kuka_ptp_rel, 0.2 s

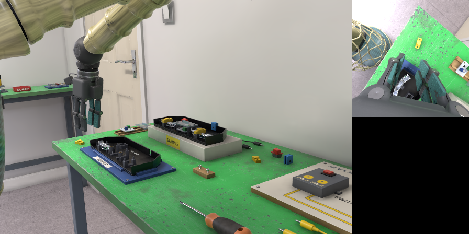R joints 112 4 69 117 103 54 -3, 466 237 86, -5 17 -98, 95 32 0, 38. Torso joints 590. Camera 107 -867 350, 52 83 -22, 84 -54 -4

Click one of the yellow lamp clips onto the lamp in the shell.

PTP_REL {A1 0.55, A2 -6.95, A3 0.13, A4 -5.10, A5 2.04, A6 4.01, A7 1.78}
